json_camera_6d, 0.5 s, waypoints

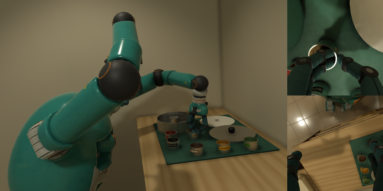R -39 -2 815, 10 97 21, 22 -23 95, 126, tips 0 -75 146, 12 74 147, -12 74 147. L 253 170 1137, 1 96 29, 75 19 -64, 0, tips 0 10 145, 12 -7 146, -12 -7 146. Base. Camera 476, -10 -97 -21
{"right": {"position": [-0.039, -0.002, 0.815], "rotation": [-0.969, 0.053, 0.240, 0.222, -0.228, 0.948], "gripper": 0.126, "thumb": [0.000, -0.075, 0.146], "index": [0.012, 0.074, 0.147], "middle": [-0.012, 0.074, 0.147]}, "left": {"position": [0.253, 0.170, 1.137], "rotation": [0.665, -0.224, 0.712, 0.747, 0.191, -0.637], "gripper": 0.000, "thumb": [0.000, 0.010, 0.145], "index": [0.012, -0.007, 0.146], "middle": [-0.012, -0.007, 0.146]}, "base": [0.000, 0.000, 0.000]}

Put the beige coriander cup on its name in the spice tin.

{"right": {"position": [-0.039, -0.002, 0.815], "rotation": [-0.969, 0.053, 0.240, 0.222, -0.228, 0.948], "gripper": 0.126, "thumb": [0.000, -0.075, 0.146], "index": [0.012, 0.074, 0.147], "middle": [-0.012, 0.074, 0.147]}, "left": {"position": [0.249, 0.139, 1.131], "rotation": [0.652, -0.225, 0.724, 0.758, 0.187, -0.625], "gripper": 0.000, "thumb": [0.000, -0.016, 0.130], "index": [0.012, 0.012, 0.136], "middle": [-0.012, 0.011, 0.136]}, "base": [0.000, 0.000, 0.000]}
